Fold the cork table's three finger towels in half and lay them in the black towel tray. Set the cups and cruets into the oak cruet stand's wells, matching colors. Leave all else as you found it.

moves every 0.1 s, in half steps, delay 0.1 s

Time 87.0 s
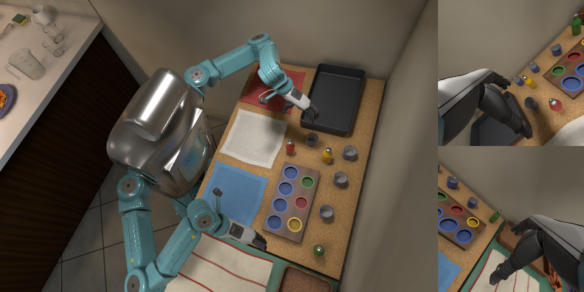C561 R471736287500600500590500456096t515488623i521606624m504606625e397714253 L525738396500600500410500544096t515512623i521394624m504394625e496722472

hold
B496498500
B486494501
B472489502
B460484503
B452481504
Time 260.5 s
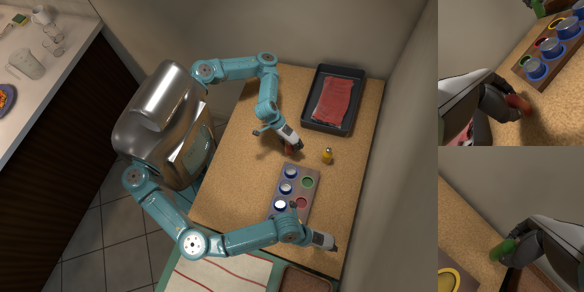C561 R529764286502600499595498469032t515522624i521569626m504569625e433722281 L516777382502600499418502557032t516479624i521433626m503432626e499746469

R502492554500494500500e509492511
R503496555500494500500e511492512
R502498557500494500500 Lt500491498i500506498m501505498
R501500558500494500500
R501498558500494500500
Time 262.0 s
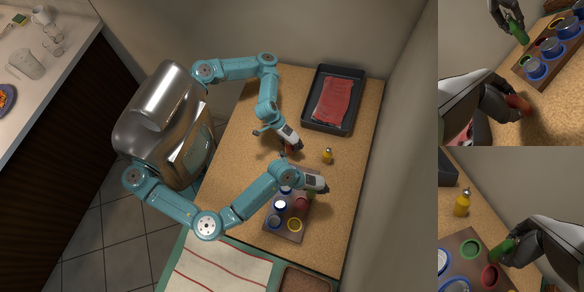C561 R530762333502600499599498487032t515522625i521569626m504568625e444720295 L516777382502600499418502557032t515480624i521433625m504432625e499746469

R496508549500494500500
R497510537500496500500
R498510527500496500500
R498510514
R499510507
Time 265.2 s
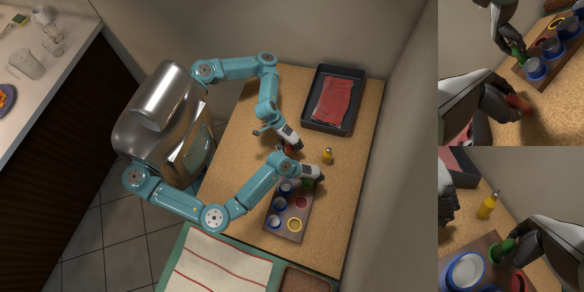C561 R530774346503600500600497492032t515522625i521569625m504569625e447727301 L516777382502600499418502557032t515480624i521433625m504432625e499746469

Rt500499500m500501500
Rt500498500i500502500m500502500
Rt500498500i500502500m500502500
Rt500495500i500506500m500507500
Rt500490500i500511500m500511500
Ri500511500m500511500
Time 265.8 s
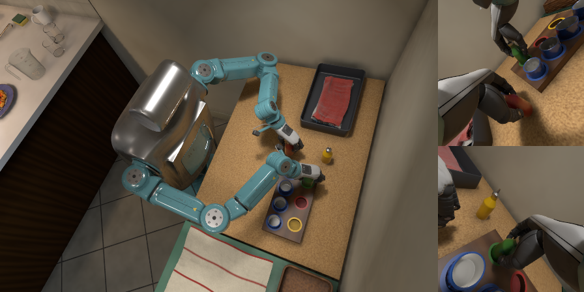C561 R529774346503600500600497492043t515517625i521575625m504575626e447727301 L516777382502600499418502557032t515480624i521433625m504432625e499746469

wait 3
Rm500501500
hold
Lt501489498i500504499m500504499
hold
hold
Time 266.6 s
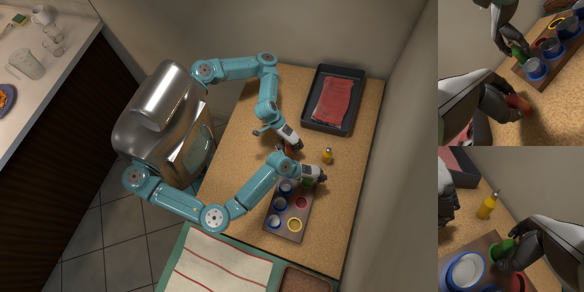C561 R530774346503600500600497492060t515509625i521584625m504584625e447727301 L516777382502600499418502557032t516480624i521433625m504432625e499746469

R499492502 L500498500
R499484502 L500496500
R500476500 L500492500
R500470500 L500488500
R500462500e501474498 L500486500
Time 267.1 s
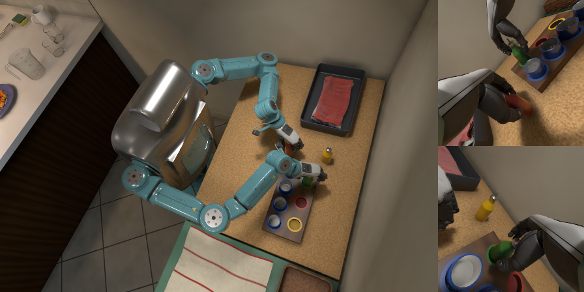C561 R529770346503600500600497492060t515509625i521584625m504584625e447726301 L516776382502600499418502557032t516479624i521433625m504432625e499746469

R500456500 L500484500
R497452497 L500480500
R495448493 L500480500t501488498i500506499m500505498
R485446477500504497500 L500480500t501487498i500507499m500506498
R474446462500508497500 L498478499t501486497
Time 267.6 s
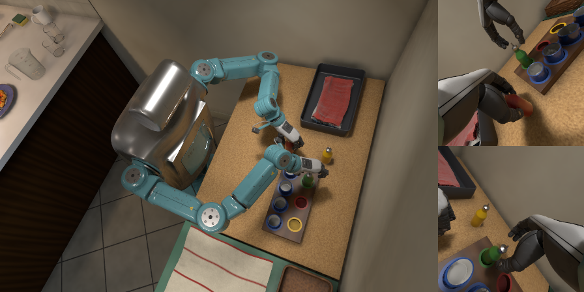C561 R529758344503600500600497492060t515509625i521584625m504584625e447719300 L516772383502600499418502556032t516479624i522433625m504432625e500744468

R465458455500508497500 L498474496
R463470453500508497500e469484453 L498474496i499507498
R461480454500508497500e465488452 L498472490t500487498
R459484452500508497500e463492453 L496468486500502500500
R456486450500506497500 L494468479
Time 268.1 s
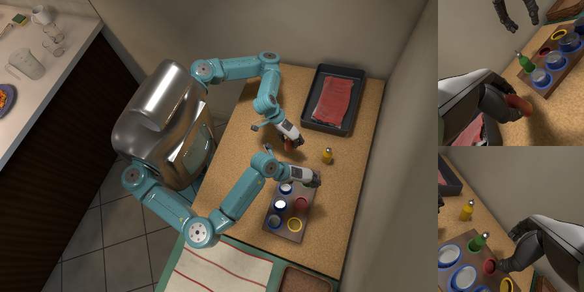C561 R519748332507600499598493484060t515509625i521584625m504584625e440715288 L515765381502600499418502557032t516479624i521433625m504432625e502742465

R454490448498506499500 L494470474500502500500e514484468
R452490449498508499500 L495474469500504500500
R449490449500508497500 L492480469500504500500
R447494448500506497500 L490486465500504500500
R449494446498506499500 L491490461500506500500
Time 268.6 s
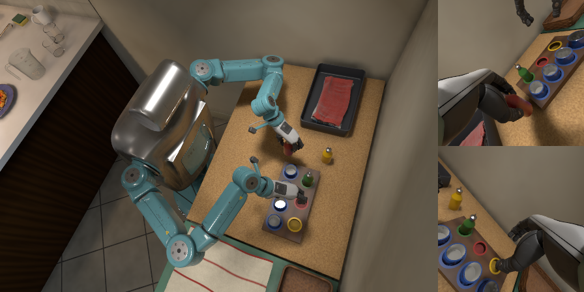C561 R506745318510599498597490478060t515509625i521584625m504584625e427714275 L513758373502600498419502559032t516479624i521433625m504432625e505738457

R449492446498506499500 L492494457501506498500
R449492449500506497500 L493494455498506499500
R448494450500506497500e436494470 L492494451498506499500
R449494452498508499500 L493494450500506500500
R449492452498506499500 L496496449500508500500
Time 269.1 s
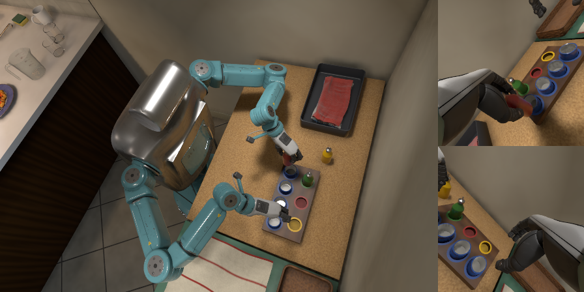C561 R492744304513599496595487472060t515509625i521584625m504584625e410715266 L511756361502600498423503564032t516479624i521433625m504432625e507738445

R449494452500506500500 L496498449500508500500
R451494453501506498500 L497498451500506500500
R451494453500506497500 L499496452498506499500
R449494452498506499500 L503498453498506499500
R448494453498506499500 L506500453500506500500
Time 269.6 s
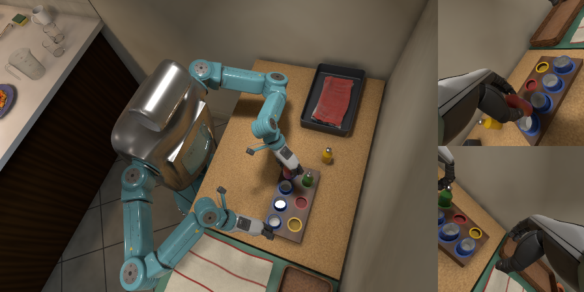C561 R478742291514599495593485467060t515509625i521584625m504584625e392715260 L510756347502600498427503569032t516479624i521433625m504432625e506737432

R451494456498506499500 L509504450500508500500
R454494461498504499500 L511504449498508499500
R460496466500504500500 L514504452498506499500
R465498470500504500500 L517506455500506500500
R471498475 L518510460
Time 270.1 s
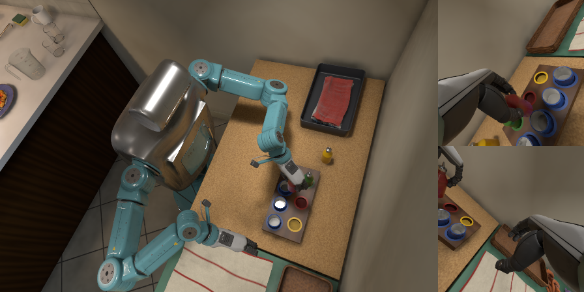C561 R466740280515599494591484463060t515509625i521584625m504584625e374715260 L514757334502600499432502573032t516479624i521433625m504432625e504735422

R476498479500502500500 L518510466498504499500
R482498485 L518514473498504499500e497494485
R486498488498502499500 L517518477
L514518483499502502500
L510518488
